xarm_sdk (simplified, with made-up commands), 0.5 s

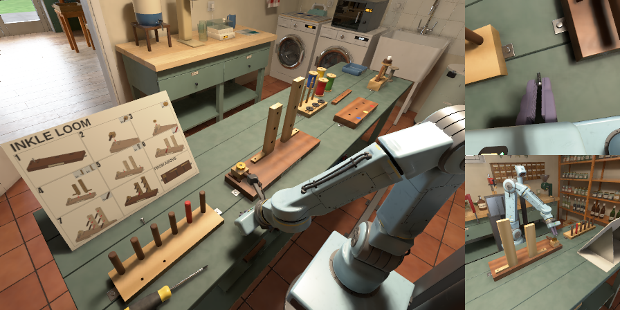R 379 229 23, 64 -4 -77, -6 -100 0, 9. Camera 139 576 601, 51 -57 -65, -72 -70 5
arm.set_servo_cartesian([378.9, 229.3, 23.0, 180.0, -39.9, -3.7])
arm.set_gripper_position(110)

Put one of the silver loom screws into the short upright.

arm.set_servo_cartesian([389.5, 210.1, 60.6, 200.9, -34.5, -37.3])
arm.set_gripper_position(0)
